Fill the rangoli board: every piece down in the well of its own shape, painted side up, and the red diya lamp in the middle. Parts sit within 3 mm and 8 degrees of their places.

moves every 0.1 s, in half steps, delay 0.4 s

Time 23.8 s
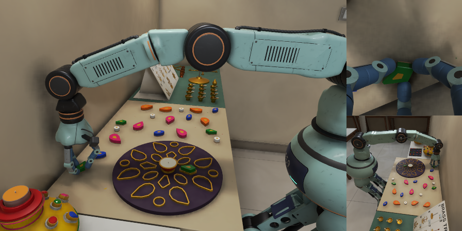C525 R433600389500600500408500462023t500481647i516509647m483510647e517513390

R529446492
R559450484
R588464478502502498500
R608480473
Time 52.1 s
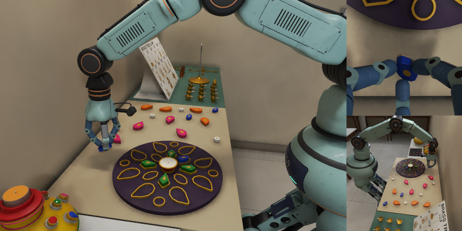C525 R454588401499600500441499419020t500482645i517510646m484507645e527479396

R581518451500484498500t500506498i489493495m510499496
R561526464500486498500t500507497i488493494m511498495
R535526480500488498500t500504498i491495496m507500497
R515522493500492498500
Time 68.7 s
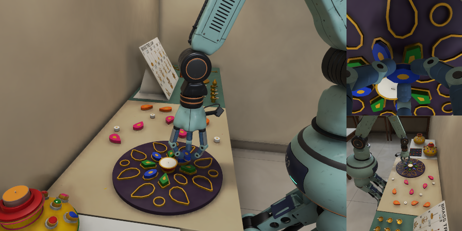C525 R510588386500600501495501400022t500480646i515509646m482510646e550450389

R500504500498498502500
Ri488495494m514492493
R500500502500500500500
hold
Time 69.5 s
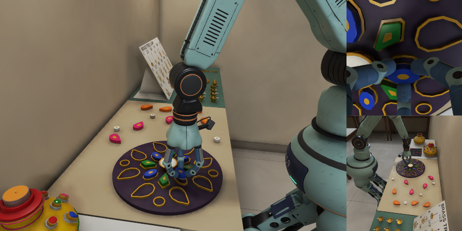C525 R507594379500600500511500401023t500480646i515509646m482510646e546453386

R500512500
R500512500500498500500
R500512500
R500508500
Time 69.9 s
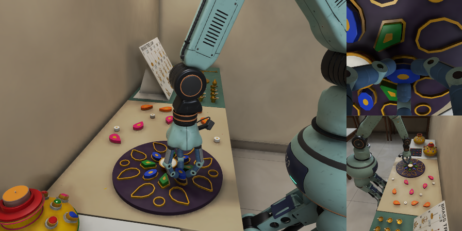C525 R507595379500600500515500401023t500480646i515509646m482510646e546454386

R500504500
hold
hold
hold
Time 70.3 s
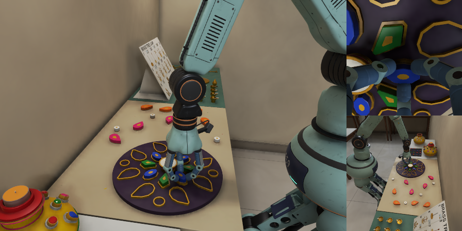C525 R507597379500600500516500401023t500480646i515509646m482510646e544456386

Rt500505498i494497497m507496497
R500498500t500499500i499500500m501500500
R500496500t500498500i502501500m498501500
R500494500t500496500i503502500m497502500
R500486500
R502478504t500499500
R511466519500502500500i503502500
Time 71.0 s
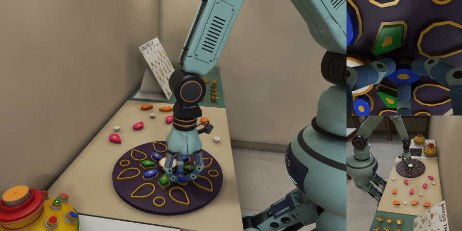C525 R507597379500600500516500401025t500479646i516509647m481510647e544456386

R524458538500506500500t500500501
R540466565500508500500t500499500
R554480590500512500500t500499500
R561492604500512500500
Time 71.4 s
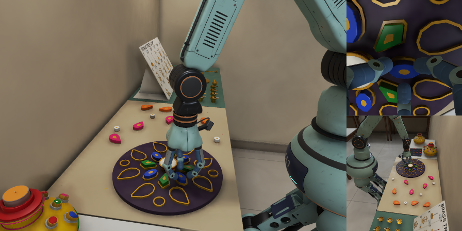C525 R508593380500600500515500401031t500476646i519511647m479512647e548452387

R565498607502512500500
R565500607502512498500
R565502609502512498500
R563506605502512500500
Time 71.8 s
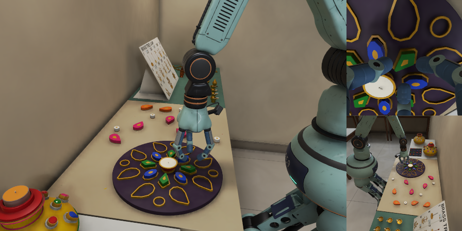C525 R518587396500600499508499400033t500476646i521512647m479512647e556445396

R559512598500512500500
R549524581500512498500
R536536561502512498500
R520534533502510498500
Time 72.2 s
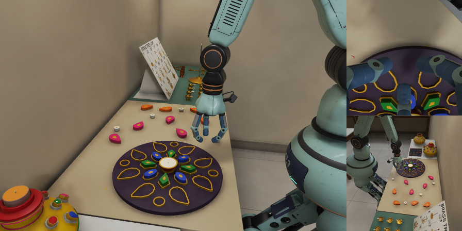C525 R532587419500600500499500400033t500475646i521512647m479512647e562443407

R509526513502508500500
R504516502502504500500
hold
hold
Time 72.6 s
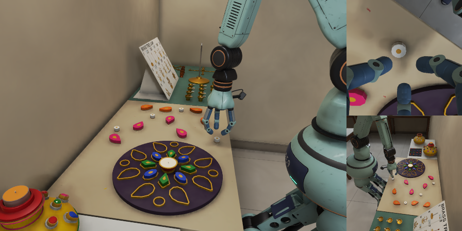C525 R541591434500600499491499400033t500475646i521512647m479512647e561446416

hold
R498510500t500502500i497498499m503498499
R498522502t500505498i493496497m508496497
R500522502t500502499i497498499m503498499
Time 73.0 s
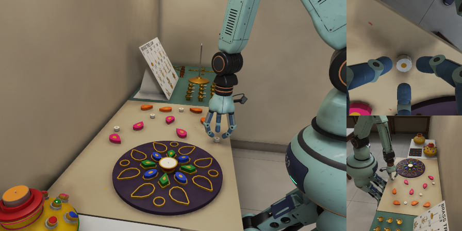C525 R542595435500600500487500401033t500475646i521512647m479512647e558448418

R502518500t500505498i494496497m507496497
Rt500498502i503502502m497502502
R500504500
hold
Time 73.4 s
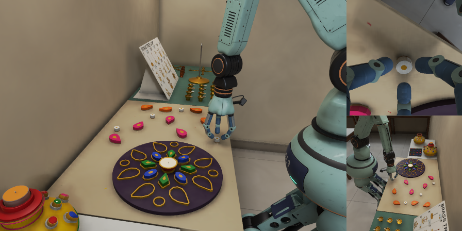C525 R542598435500600500487500401025t500478645i517510645m483510645e556451420

R500500500t500499500i502501501
Rt500506500i496498500m504498500
Ri496497500
R500502500i496497500m505497500
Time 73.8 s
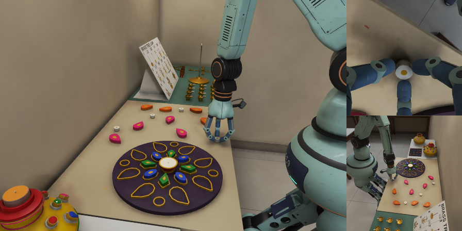C525 R542600435500600500487500401026t500478646i518510646m483510646e555452420

Rt500506500i496497500m505497500
R498502500t500502500i499500500m501499500
Rt500505498i494497497m506497497
R500498500t500508495i489494493m511494493
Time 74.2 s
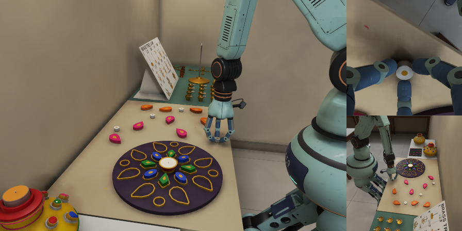C525 R542600435500600500487500401020t500482647i516509647m484509647e555452421

R500488500t500511494i486492492m514492492
R500476496
R499460486
R494448470
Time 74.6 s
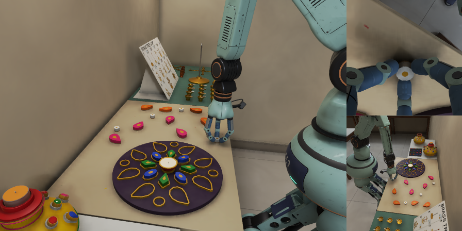C525 R542600435500600500487500401018t500484647i515509647m486509647e554452421

R484450437
R476464404
R472482386
R470494380
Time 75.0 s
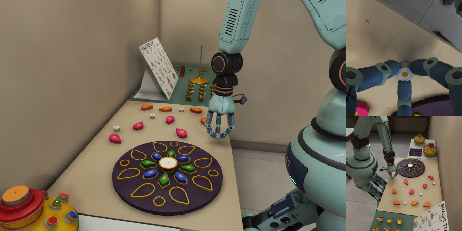C525 R542593433500600500487500401016t500485646i515508646m486508646e558448417

R470502378
R476508384
R481518402
R485528429
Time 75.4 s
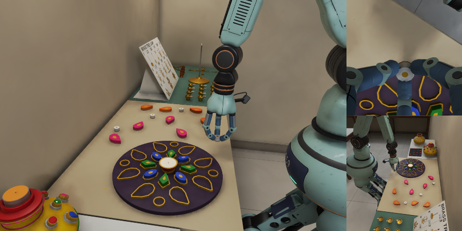C525 R536587412500600501487501401016t500485646i515508646m486508646e563442404

R489530457
R495524480
R501514492
R500504498
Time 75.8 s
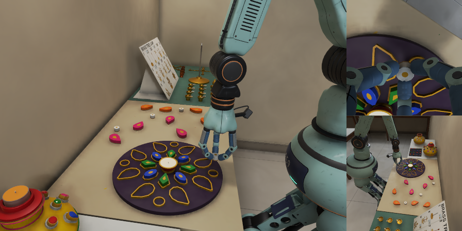C525 R531589390500600501488501401016t500485646i515508646m486508646e559443393

hold
hold
R500506502
R502510502
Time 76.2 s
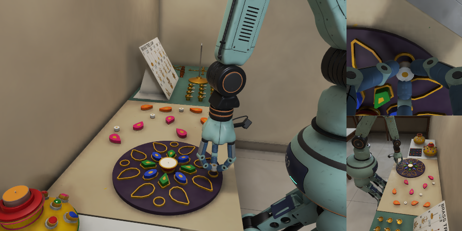C525 R530593386500600500487500401016t500485646i515508646m486508646e554447389

R500512502
R500512500
R500510500
R500508500
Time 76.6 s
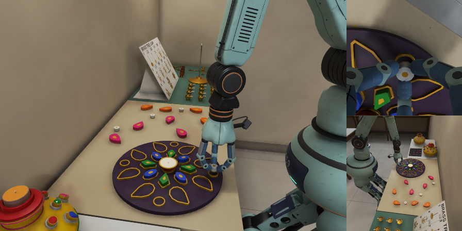C525 R530594386500600500487500401016t500485646i515508646m486508646e553448390

hold
R500502500
hold
hold
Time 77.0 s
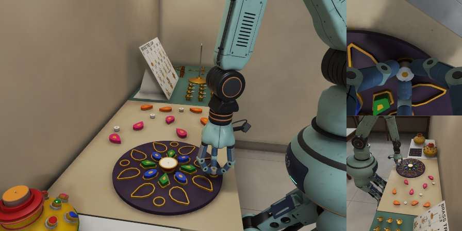C525 R530596386500600500487500401016t500485646i515508646m486508646e551449390

R500498500t500507497i490495495m510494495
Rt500503499i496498499m503498499
R500496500t500499500i501501500m499501500
R500494500t500497500i503502500m497502500
R500488500t500495500i504502500m496502500
R498478502
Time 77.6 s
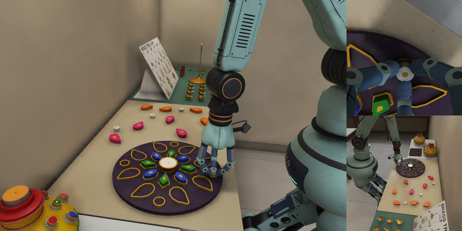C525 R530597386500600500487500401016t500484646i515508646m486508646e551449390

R485466513t500496500
R464462528m498501500
R439468548
R420482563
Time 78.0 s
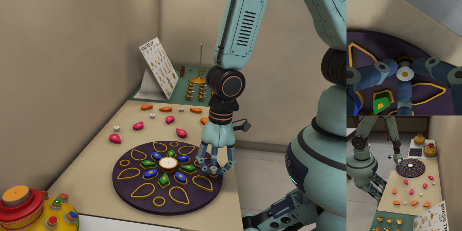C525 R530595386500600500487500401023t500481647i517510646m484510646e552448390

R407492572
R403498576
R403500576
R405500576
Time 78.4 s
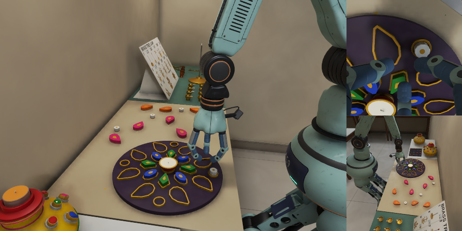C525 R523588392500600500487500401028t500478647i519511647m481511647e556445393

R403500576
R403500576
R401500577
R403500576
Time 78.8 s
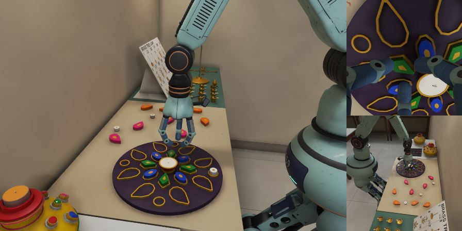C525 R499587411500600500487500401029t500478647i519511647m481511647e546454402

R403500576
R403502576500500502500
R405506572
R411512568
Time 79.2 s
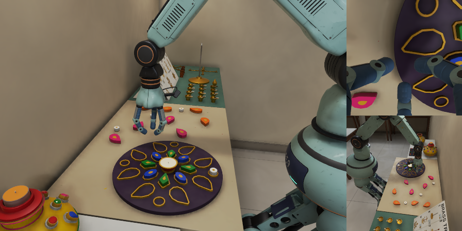C525 R477587428501600500487500401029t500478647i519511647m480511647e537467410

R426524557
R447534541
R471532520
R487524507
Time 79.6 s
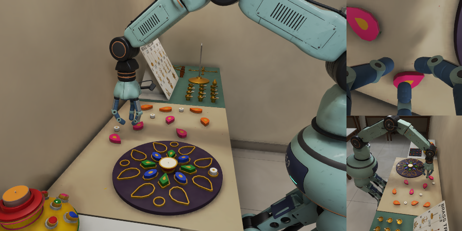C525 R457588444501600499487500401029t500478647i519511647m480511647e527488419

R496512502
hold
R500500500
hold
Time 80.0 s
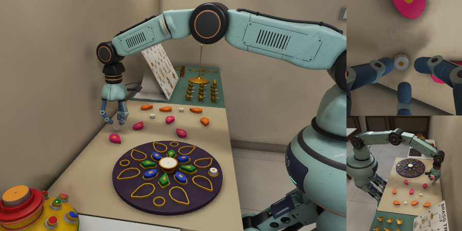C525 R447594451501600500487500401029t500478647i519511647m480512647e524505422

R500502500
R500512500
R498522502
R498522502
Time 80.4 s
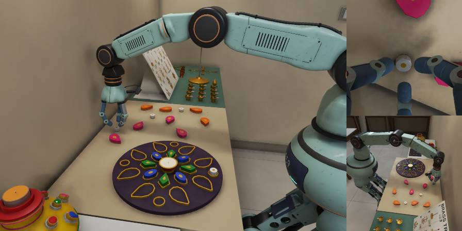C525 R447595452500600500487500401029t500478647i519511647m480512647e524505422

R500518500
R500508500
hold
hold
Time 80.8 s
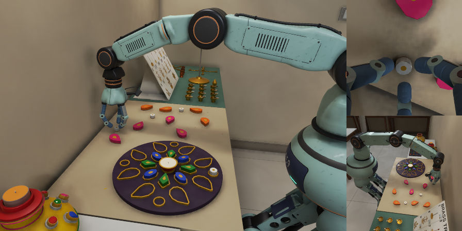C525 R447598452500600500487500401029t500478647i519511647m480512647e523508422

R500502500t500505500i496498500m504497500
R500502500500498500500
R500502500t500505500i496498500m505497500
R500502500t500505500i495497500m505497500
Rt500505500m505497500
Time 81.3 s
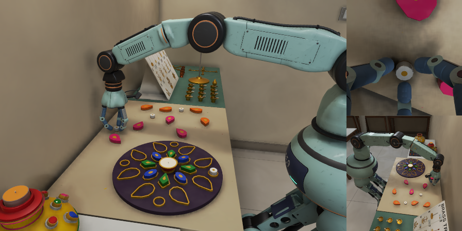C525 R447600452500600500487500401029t500478647i519511647m481511647e523508423

R500498500t500502499i496498498m504498498
R500490500t500506497i491495495m509495495
R500480498t500510494i486492491m514492491
R505462490t500511494
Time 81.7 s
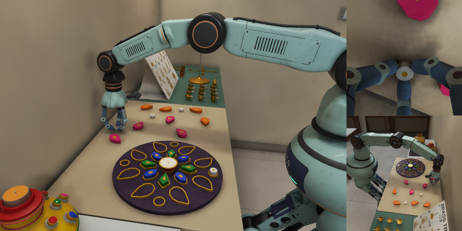C525 R447600452500600500488500401019t500483647i515509647m485509647e523509423

R510448477
R518450445t500510495i487493493
R526462416
R533476398
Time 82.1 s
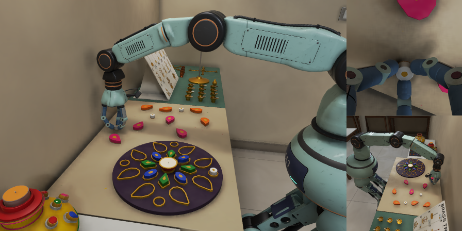C525 R447597451500600500488500401016t500484646i514508646m486508646e524504422

R536490390
R538498386
R538500388
R536504390
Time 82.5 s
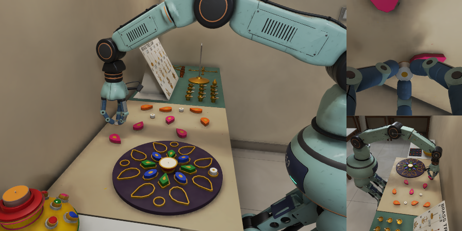C525 R451588437499600500488500401016t500484646i514508646m486508646e527485413

R533510400
R528518420
R520524439
R510524465
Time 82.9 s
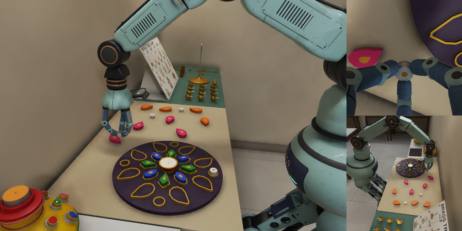C525 R458587416499600500488500401016t500484646i514508646m486508646e530475404

R505522486
R502512496
hold
hold
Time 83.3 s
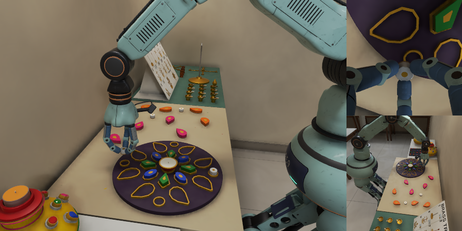C525 R465591396500600500488500401016t500484646i514508646m486508646e531472394

hold
R498506502
R498512502i487494493m512492493
R500514502
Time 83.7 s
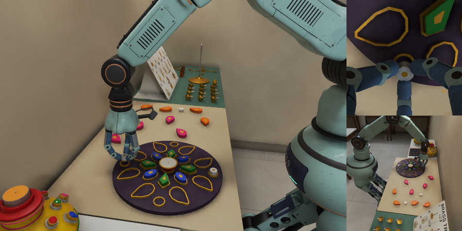C525 R465593395500600500488500401016t500484646i514508646m486508646e530473394

R500512500
R500510500
R500508500
hold
R500502500
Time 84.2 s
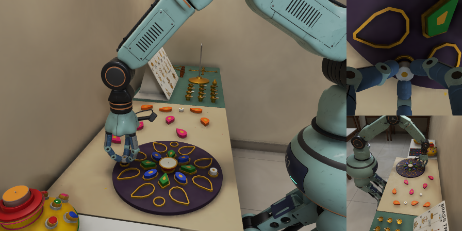C525 R465596396500600500488500401016t500484646i514508646m486508646e529475394

hold
hold
Rt500507497i490495495m509494495
R500498500t500502499i497498499m503498499
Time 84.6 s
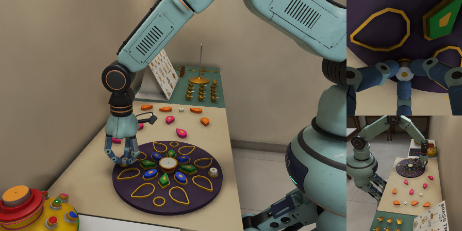C525 R465597396500600500488500401016t500484646i514508646m486508646e529475394

R500496500t500499500i501501500m499501500
R500494500t500497500i503502500m497502500
R500488500t500496500i504502500m496502500
R500478502t500496500
R503466518i502501500m497501500
R507460539t500498500i501501500
R511466569i501501500m499501500
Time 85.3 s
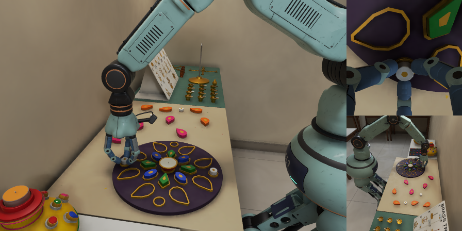C525 R465596396500600500488500401021t500482646i516509646m484509647e529475394

R516480595
R518490614
R520496618
R520500620
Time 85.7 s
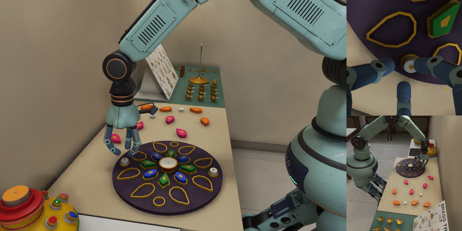C525 R466589402500600500488500401028t500478646i519511646m481511647e533469398

R520500622
R520500620
R518500615
R520502620
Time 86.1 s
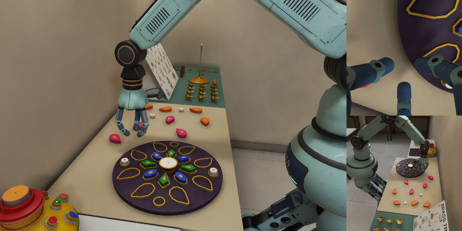C525 R470587426500600499488499401029t500478646i520511647m480511647e535469411

R520502620
R518506612
R517512605
R514524583502502500500
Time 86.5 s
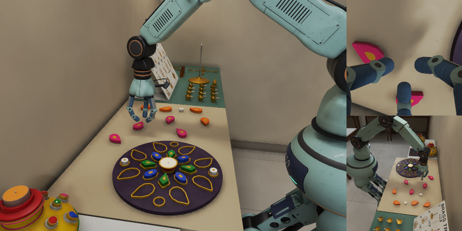C525 R475587453500600499488499401029t500478646i520511647m480511647e537473424

R510534561
R506532532
R503524512
R500512502
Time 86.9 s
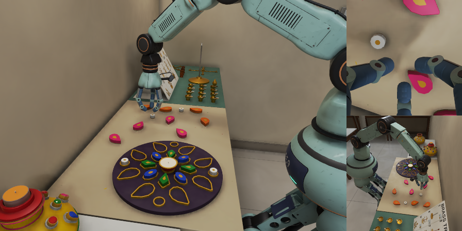C525 R478588474500600499488499401029t500478646i520511647m480511647e538479433

hold
hold
hold
R498506498
